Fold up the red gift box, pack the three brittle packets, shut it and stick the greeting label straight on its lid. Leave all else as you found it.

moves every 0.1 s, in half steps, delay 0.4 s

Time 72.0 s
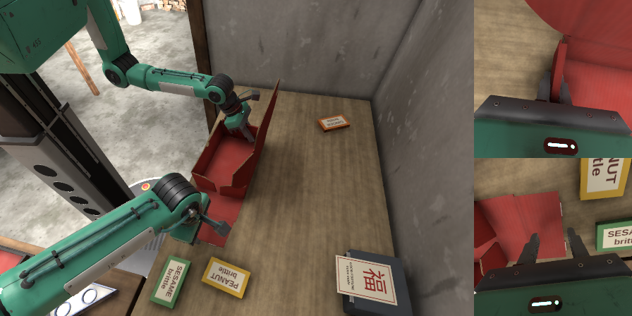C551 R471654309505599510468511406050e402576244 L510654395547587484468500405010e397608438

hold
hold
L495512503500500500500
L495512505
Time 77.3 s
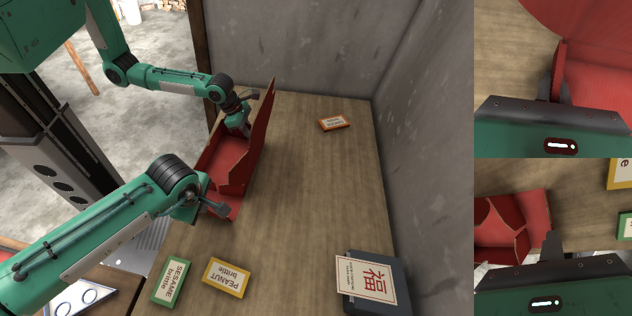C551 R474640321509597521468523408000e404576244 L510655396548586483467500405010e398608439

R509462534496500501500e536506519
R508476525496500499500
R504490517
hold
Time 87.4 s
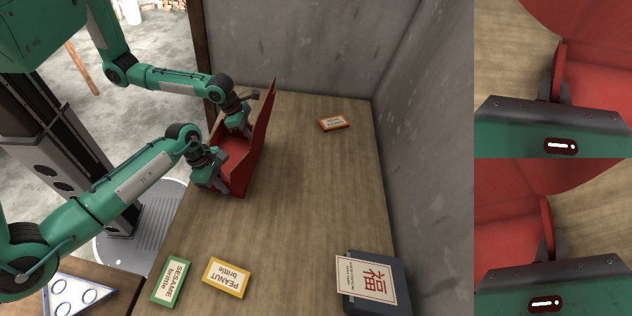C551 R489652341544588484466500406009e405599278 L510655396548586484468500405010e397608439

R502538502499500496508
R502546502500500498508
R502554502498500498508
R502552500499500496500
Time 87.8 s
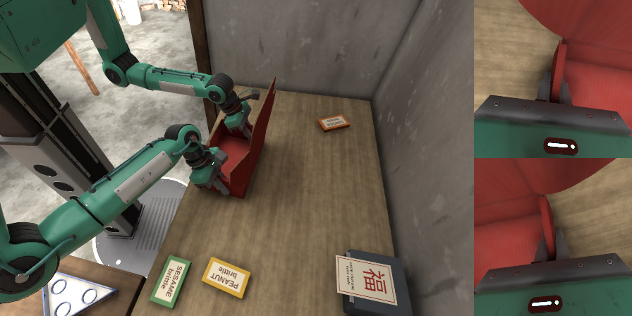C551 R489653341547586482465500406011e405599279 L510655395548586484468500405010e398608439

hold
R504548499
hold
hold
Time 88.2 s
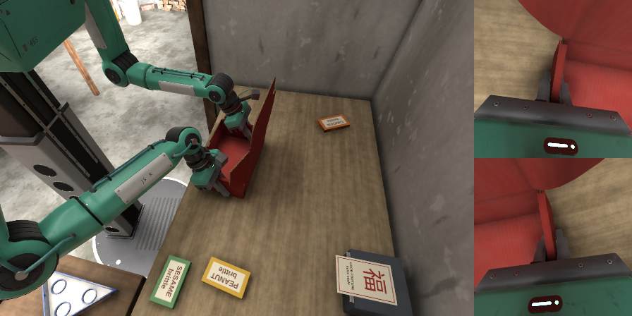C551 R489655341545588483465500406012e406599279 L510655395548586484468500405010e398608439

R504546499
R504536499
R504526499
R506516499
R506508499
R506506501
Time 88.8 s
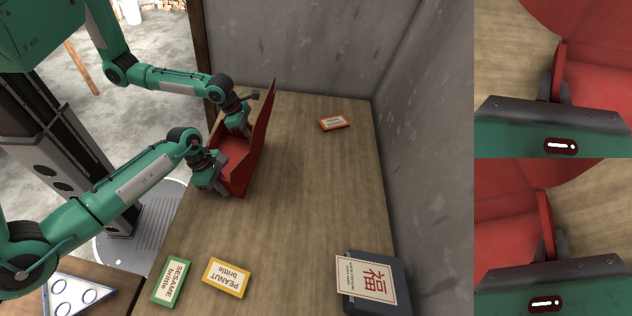C551 R489655341545588484465501406012e406599279 L510655396548586484468500405010e398608439

hold
hold
hold
R500498502500500500490e505498497
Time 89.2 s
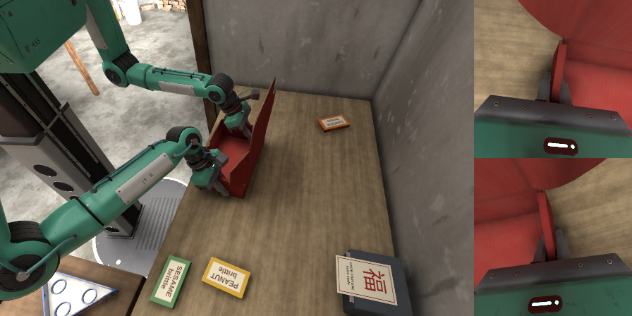C551 R489655341546587483465500406012e405599279 L510655396548586484468500405010e398608439

R495486503501500504500
R497486506501500504500
hold
hold
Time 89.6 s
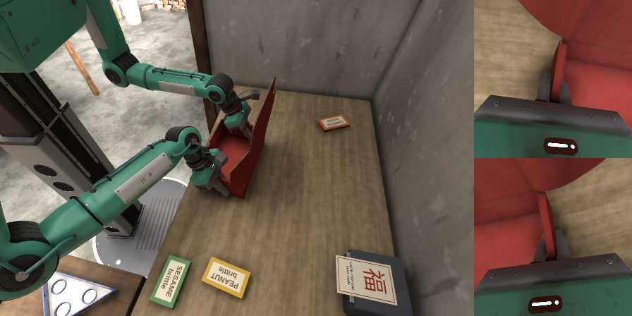C551 R489654341546587483465500406010e405599278 L510655396548586484468500405010e398608439

hold
hold
R499508506504500499508
R501518506503500494500
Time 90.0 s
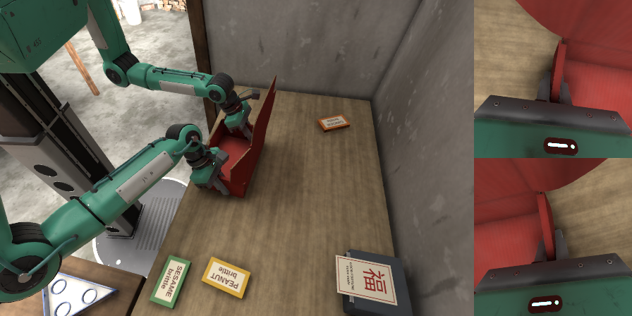C551 R489653341545588482465498406009e406599278 L510655395547586482467499406010e397608439

R501524504501500492500
R503530505497500493500
R501542504497500493500
R501552504499500496508
R501554504
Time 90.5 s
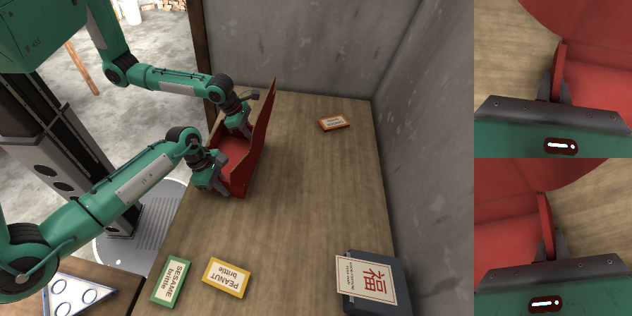C551 R489654340546587483465500406010e405599278 L510655395548586484468500405010e398608439

R504502501500500500500 L504502501500500500500
R504500501500500500500
hold
hold
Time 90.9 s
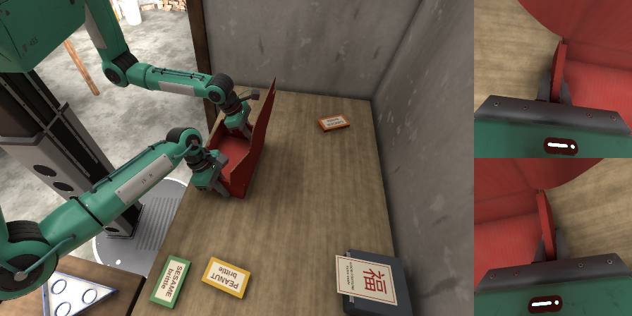C551 R489655341545588484465500406011e405599279 L510655395548586484468500405010e398608439

hold
R496506501498500498522 L496504501500500500522
hold
hold
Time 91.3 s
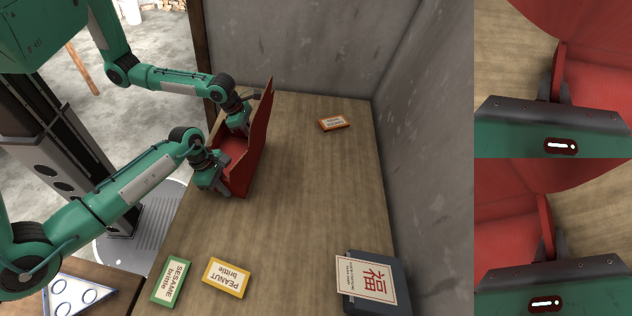C551 R490655341544588484465500406010e406599279 L511654396547587484468500405010e398608439

L498504502
hold
R487484504500500502500 L491480505502500502500
R477452507501500508500e503494494 L481448507503502508500
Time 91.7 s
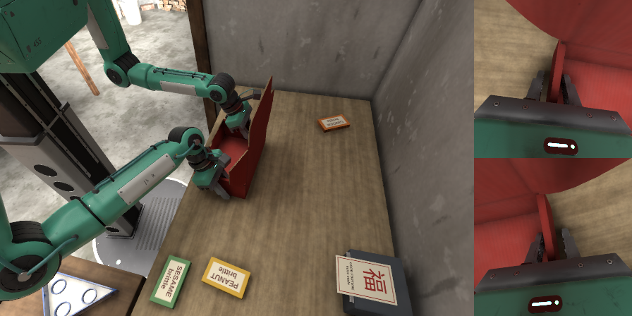C551 R490655341545588484465500406032e405599279 L511654395547587484467500405032e398608439

R465416507504502513500e506490487 L471416518506502517500
R453394501506502515500 L463398529509502523500
R437410475507500521500 L473412561508500525500
R422436438508498527500 L490438600508496525500
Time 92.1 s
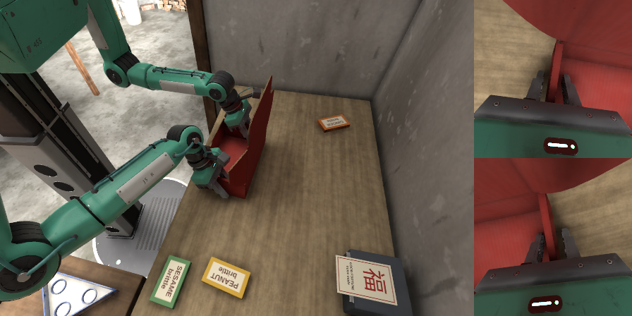C551 R488650341542589484465500406032e405599278 L509649396544588484467500406032e398608439

R429468407508498525500 L515468619506486517500
R444492387505498521540 L540486625503476507500
R473510379504498517540e458436401 L566498615500470498500
R505520380504498515540 L585502593501468496500
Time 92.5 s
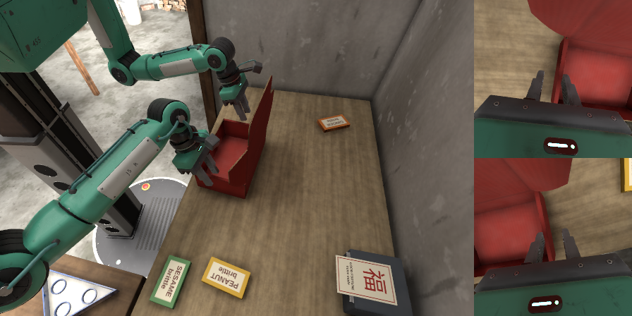C551 R475632336529595490465500406032e402596270 L504631408529595490467500406032e404607442

R537528384504498513540 L608502560501466496500
R560530396504496513540 L622502524501468496500
R564528408503498510520 L630504499501470496500
R556524423503498508500 L629506488501470494540
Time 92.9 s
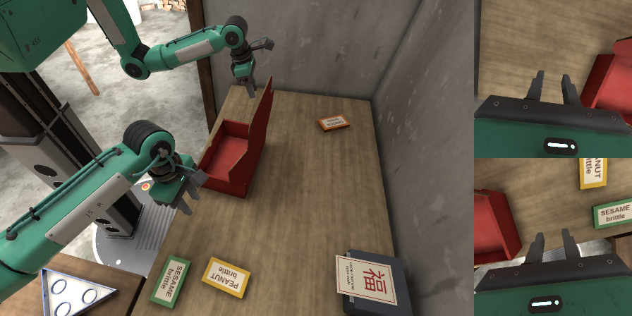C551 R469632311516598494467500406032e393583251 L517630432529596496487500401032e414606448

R533514452 L623512475501470494540
R511502481 L616526464501470494531
L601534456501474494500
L579536455501478496500
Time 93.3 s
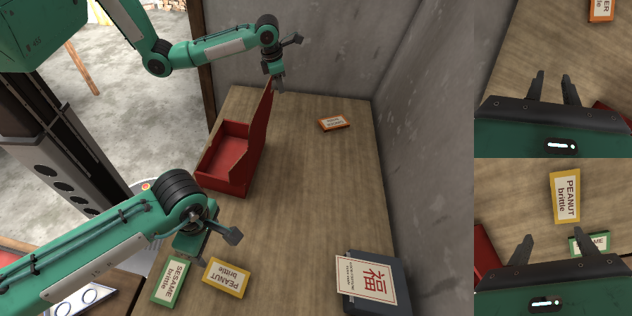C551 R482639291508600497469500405073e398577245 L544632434531595503510500401042e436600441

L549524469501486496500
R497500504500500502500 L518510486
hold
hold
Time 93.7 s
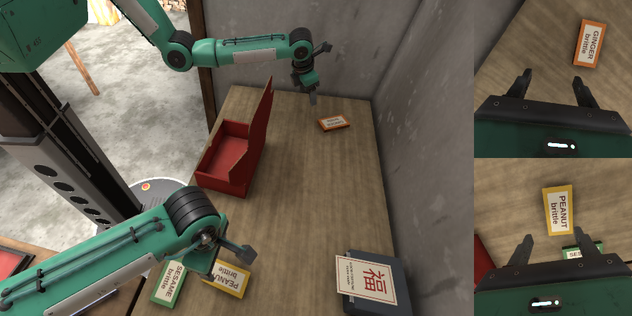C551 R484639288508600497469500405073e398577244 L566639425532594510529500404073e456589432

hold
hold
B502500498
L500498502 B510502489
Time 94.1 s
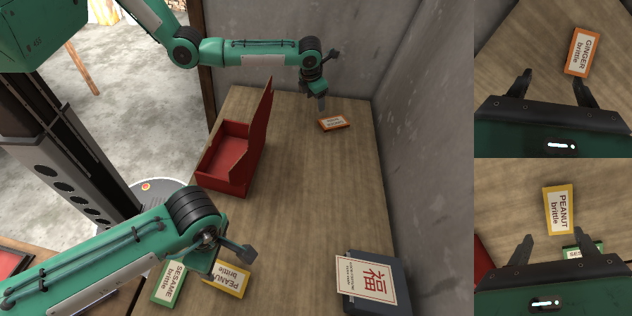C551 R484639288507600497469500405073e399577245 L568640424533594511532500405073e458587431

L500498502 B520505478
B525507473
B520506479
hold
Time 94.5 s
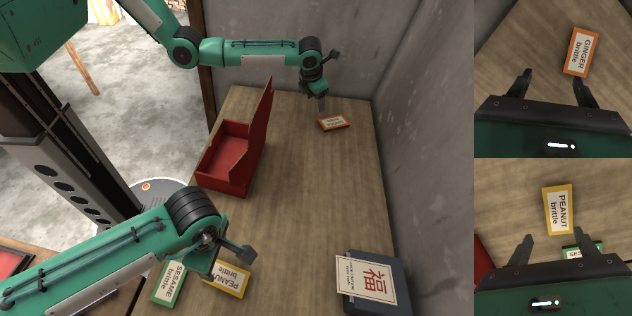C551 R484639287507600497468500405073e399577245 L570640421533594510530500405073e460587430

hold
hold
hold
hold
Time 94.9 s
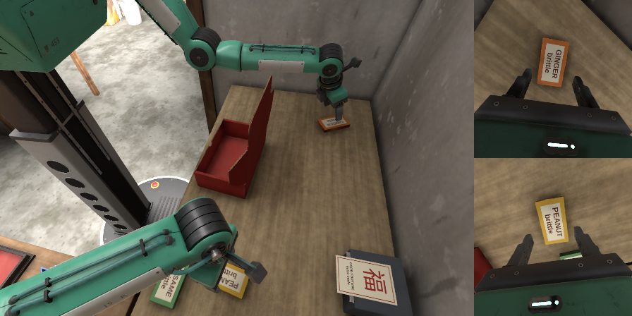C551 R489640283506600497462500407073e399577245 L582641411533594509525500403073e471587426

R508502501500500500500
hold
R496496501
hold
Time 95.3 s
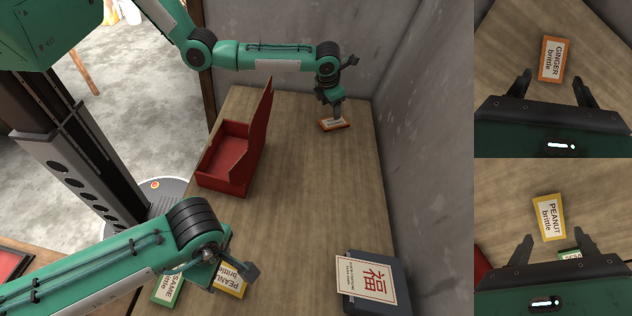C551 R486639282507600497462500407073e398577245 L580640411534594508525500403073e470587426

hold
R504538501 L521536509
R508576499500500502500 L540572514
R506582501 L532580513
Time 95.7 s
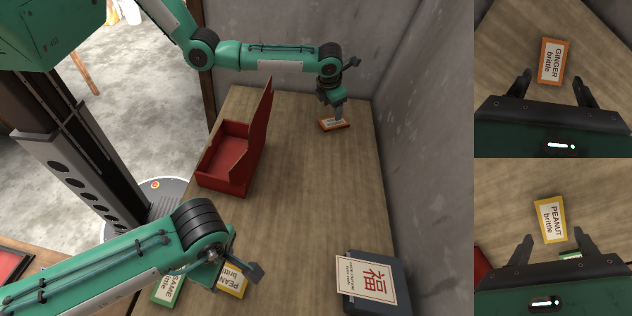C551 R487639282507600497462500407073e398577245 L580640411534594508525500403073e470587426

R502562502500498500497 L513564508500500500497
R496534501 L499534504
R494508501500500498497 L495508503498500500497
hold
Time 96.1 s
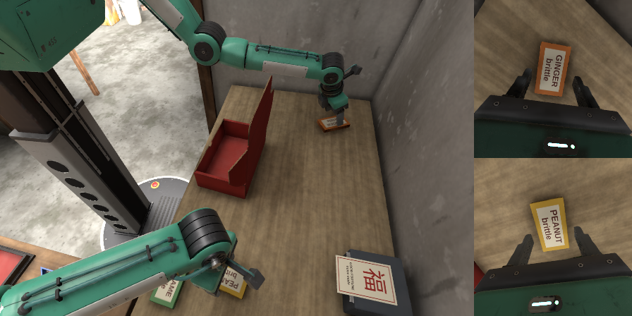C551 R488652282506600497462500407073e400581249 L586652413533594509525500403073e478581427

R500496502500500500497 L498498502500500500497
hold
R500498502500500500497 L498498502500500500497
hold
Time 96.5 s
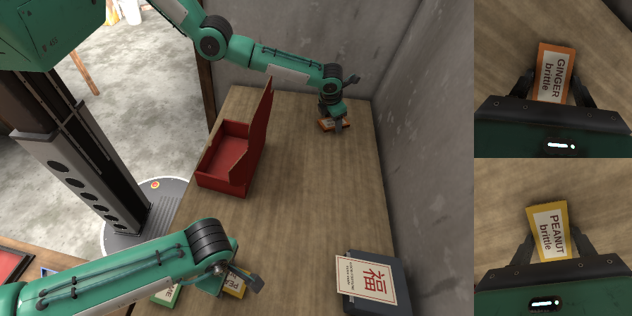C551 R487656282507600498463500407067e399582250 L586657413533594508525500403067e480579427

R498498502498500500497 L496498501500500500497
L498498502
R498492502500500500500 L498492502
R498468502 L488466498
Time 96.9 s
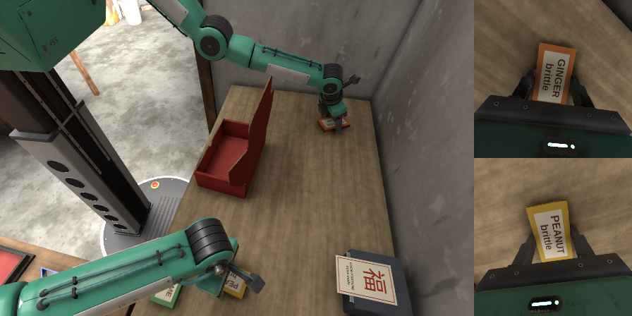C551 R488656282506600498463500407061e399582250 L586657413533594508525500403061e480579427

R493438505 L474434498
R483414520 L452412509500504498500
R468408538 L434410525500508498500
R454426564 L416430548500514500500
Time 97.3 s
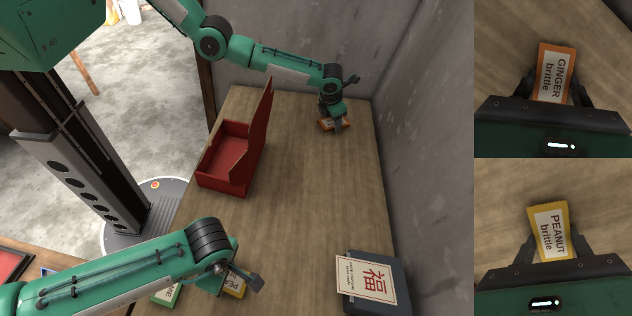C551 R488654282506600497463500407060e399581249 L586654413533594509525500403060e478581427

R443454587 L407454567500520502500
R437470598500498500500 L400470574500522502500
R439472600 L395472572500522500500
R452476606 L385478556500522500500
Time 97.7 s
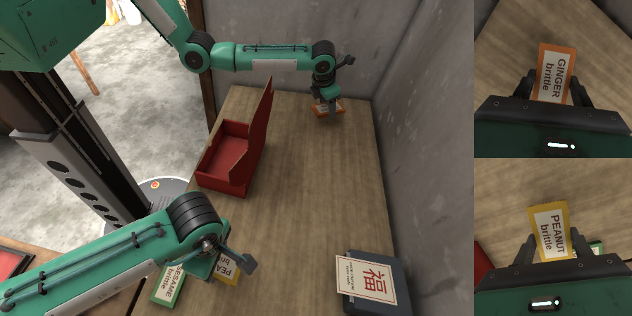C551 R482637290507600497463500407060e397578246 L573637418534594507519500402060e462593431

R472482611e530546559 L379486539500522500500
R502490613502498500500 L375492526500524502500
R526496615 L372496516500524502500
R538502613500498500500 L375500496500524500500
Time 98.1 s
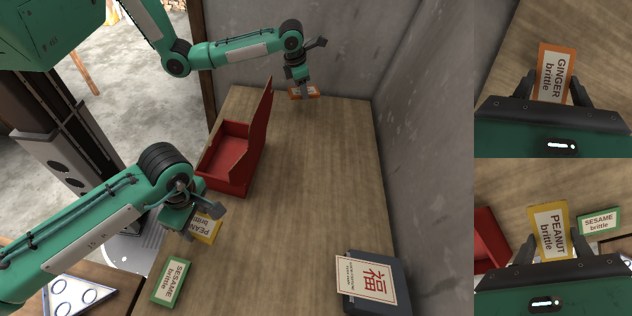C551 R469631311507600497464500407060e395585253 L550631432535594501503500400060e442603443

R544506612 L376502474500524500500
R545508608 L398502439500524502500
R544508603 L418506407500524502500
R539508591e557512579 L442508401500520500500
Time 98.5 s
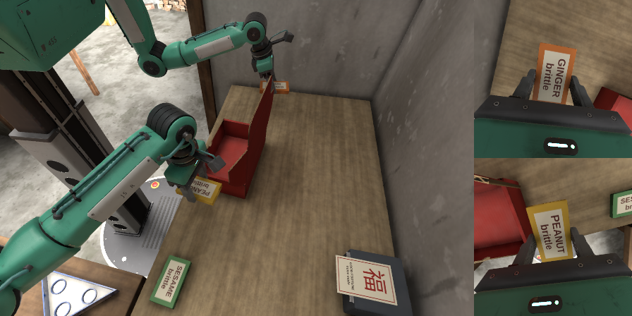C551 R473631335507600497465500406060e407595271 L524630434534594495485500401060e417607452

R532508571e546504559 L458506417500516500500
R518502541 L475502452500510500500
hold
hold
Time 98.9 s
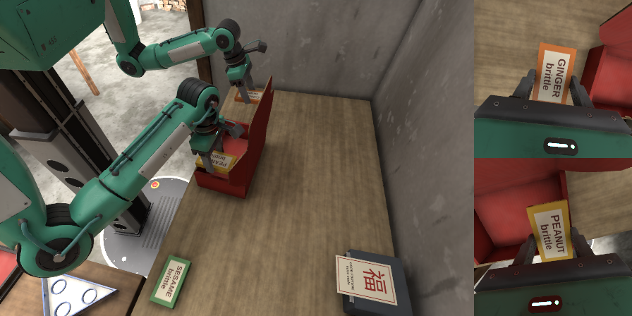C551 R483633357506600497465499406060e420600291 L506631418533594489469500405060e403607451

hold
hold
hold
hold
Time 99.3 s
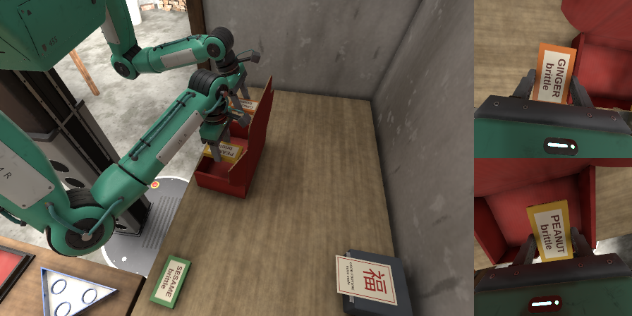C551 R485633363507600497465500406060e423600295 L503631412532594488465500406060e401607449

L498496500
R496498497
hold
R498498500
hold
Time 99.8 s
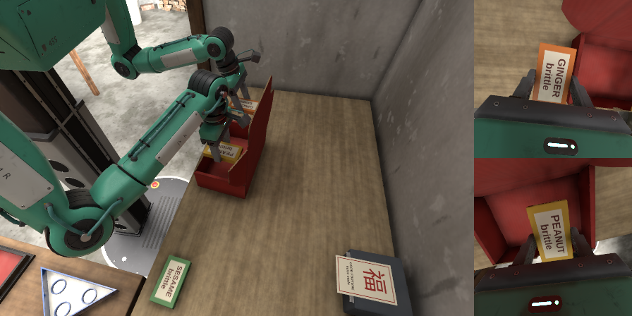C551 R485634363507600497465500406060e423600295 L503631412532594488465500406060e401607449

R505516497500498500500
R516546488500496500500
R520570485500496500500
R516582488
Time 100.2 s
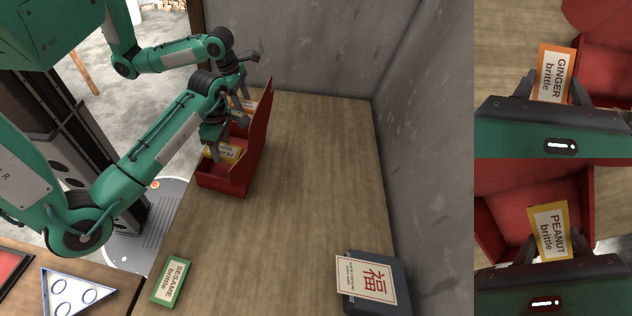C551 R485634362507600497465500406060e423600295 L503631412532594488465500406060e401607449

R507576493
R500558498 L498498502
R498534500500498500513
R498514500
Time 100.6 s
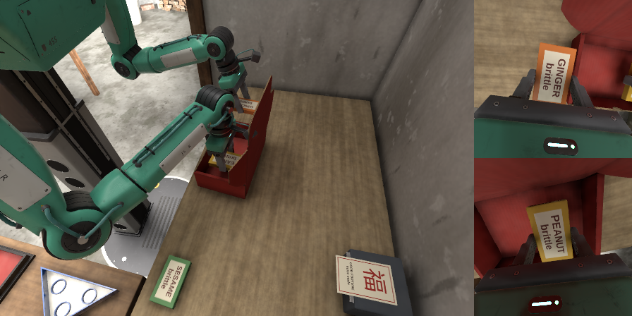C551 R489647360506600498467500406060e422601294 L503631412532594488465500406060e401607449

hold
hold
R496480501500500498500
R492450501499500496500
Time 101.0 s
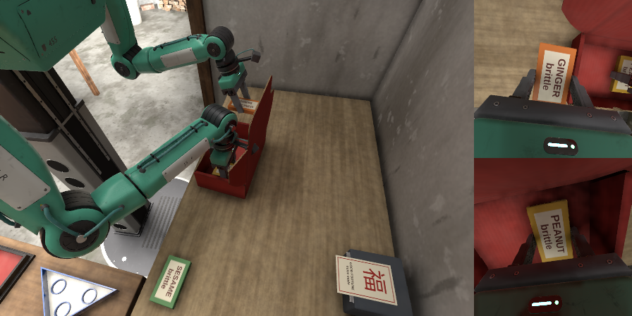C551 R490656360506600498468500405073e421601295 L503631412532594488465500406060e401607449

R490418501497502493500e508494487 L491498478
R488394500497502492500e514492486 L480502443500498500500
R477400476497500492500 L473504409
R461430436 L469504392500498500500
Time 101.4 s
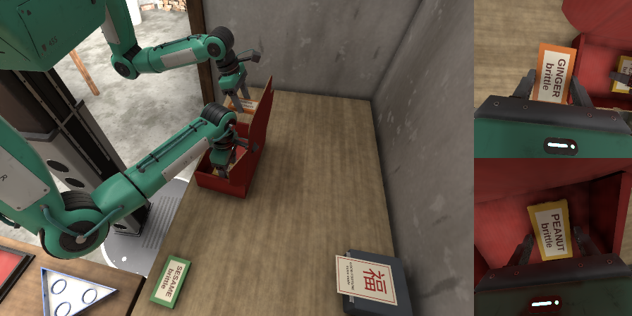C551 R489651360508600497468500405073e421601294 L503631412532594488465500406060e401607449

R451460404 L471518393500498500500
R447480389500500500500 L482542404500498500500
R451494394500488500500 L496568431
R459502407498464502500e457450391 L505586462
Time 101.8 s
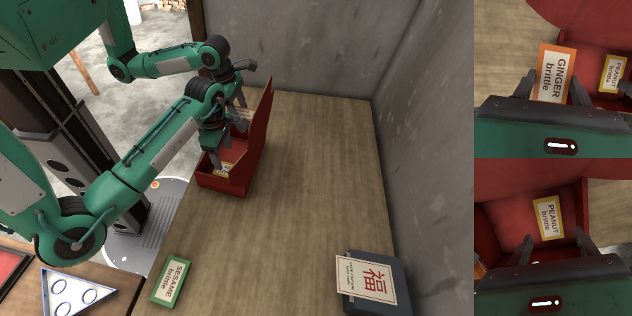C551 R484632354513599495467500405073e419599287 L498632396532594488466500406060e399607439

R467506420497446504500e473438393 L508584489
R472508425497440504500e476430400 L504566501
R472512425498438502500 L501542504498500500513
R470512425498438502500
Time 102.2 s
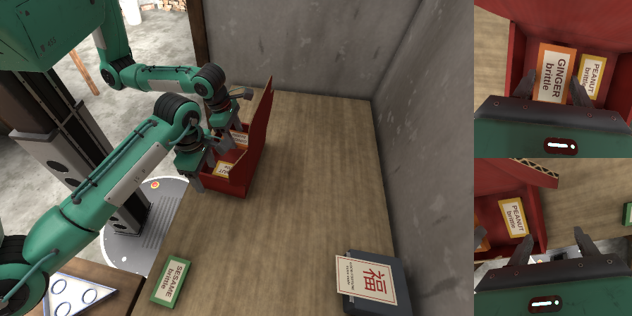C551 R474630332513599497479500402073e407592265 L497646380532594489467500405060e399606431

R469512425497436504500 L497502504
R472512425499436504500
R472512425499436504500 L497484504
R472512425498436502500 L495458503
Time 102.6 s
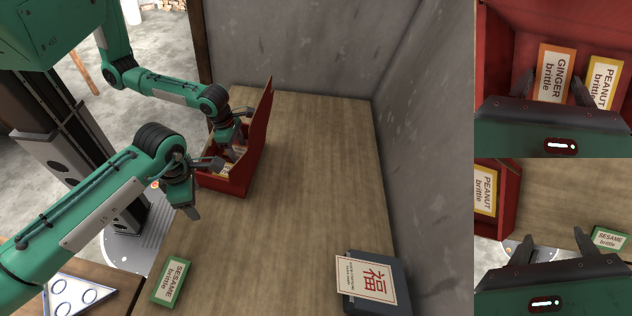C551 R468632315512599501525498403073e401576245 L498656379532594488467499405073e399606432

R472512427498438502500 L492430503
R470512425498438502500 L489408504
R472510425497438504500 L493406523
R474510430497440504500 L501422551
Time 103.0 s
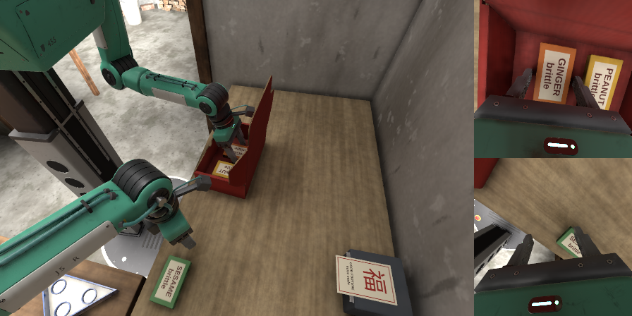C551 R463635299508600505566499425073e396559231 L497652380532594488467499405073e399606432

R479508448500454502500 L511446580
R489502478500478500500 L516470597
L516486597
R500498502 L514492585
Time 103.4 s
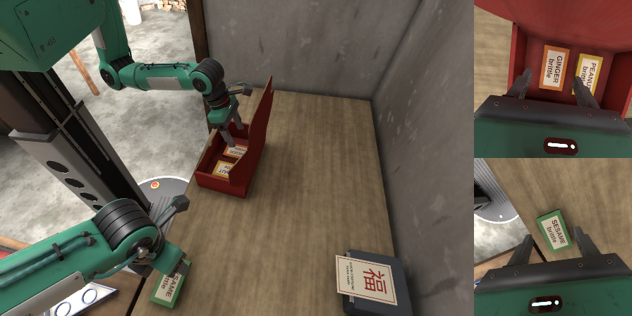C551 R457638283503600506593500462073e392545224 L496634385532594488467499405073e398606433

L509494560
R498498500500500500500 L502496527
R498498502
hold
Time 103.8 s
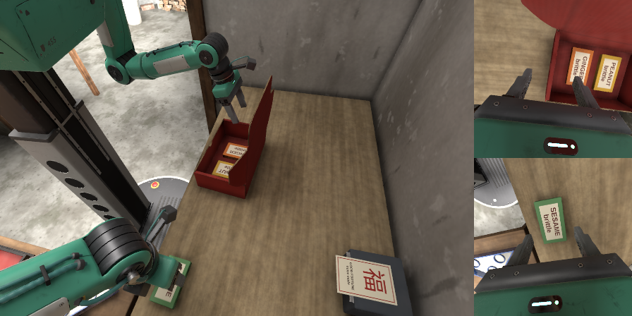C551 R456639280502600507596500471073e391542223 L500629404532594488467499406073e400607443

hold
hold
hold
R499496506 L497500504
